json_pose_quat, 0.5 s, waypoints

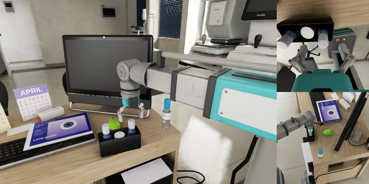R 638 211 129, 0 1 -100, -11 -99 -1, 69. Camera 134 418 465, 84 -40 -38, -43 -90 -1
{"arm": {"position": [0.638, 0.211, 0.129], "rotation": [0.003, -0.998, 0.057, 0.000], "gripper": 0.069}}

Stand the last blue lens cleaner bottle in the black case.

{"arm": {"position": [0.638, 0.211, 0.187], "rotation": [0.004, -0.998, 0.058, -0.001]}}
